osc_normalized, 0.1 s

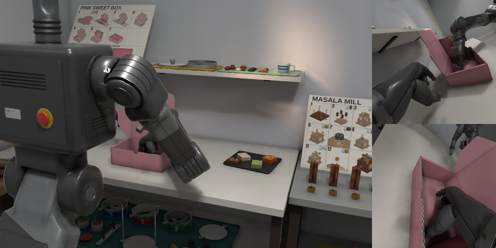R 467 -2 12, 1 -1 -100, 46 89 0, 72, tips 15 -12 123, 15 106 123, 7 44 74, -10 40 66, -21 39 60. L 547 211 105, 4 -51 -86, -35 80 -49, 22, tips 15 -21 124, 15 -72 125, 6 -43 74, -10 -40 66, -21 -39 60. Base. Camera -726 -688 536, 88 39 -26, 41 -91 2

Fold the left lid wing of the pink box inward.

[0.003, -0.002, -0.001, 0.000, 0.000, 0.000, -0.44, 0.000, 0.000, 0.000, 0.000, 0.000, 0.000, 0.000, 0.000, 0.000, 0.000, 0.000, 0.000, 0.000, 0.000, 0.000, -0.004, -0.074, -0.004, 0.000, 0.000, 0.000, 0.55, 0.000, 0.000, 0.000, 0.000, 0.000, 0.000, 0.000, 0.000, 0.000, 0.000, 0.000, 0.000, 0.000, 0.000, 0.000, 0.000, 0.000, 0.000]
